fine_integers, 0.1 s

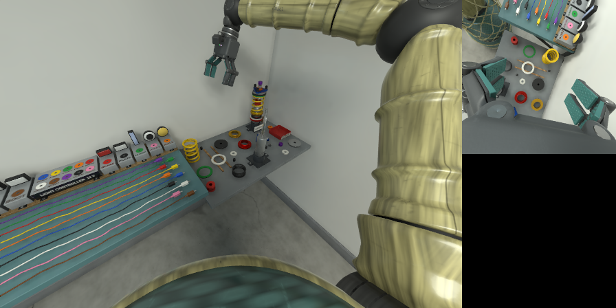R 804 -91 1143, -14 35 -92, 87 49 5, 112. Base. Camera 133 -17 1343, 73 -14 -67, -19 -98 0
80422,-9060,114290,-14044,-24372,-3416,11192,0,0,0

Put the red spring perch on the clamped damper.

84966,-18453,113548,-16609,-22151,-4213,11194,20,0,-1
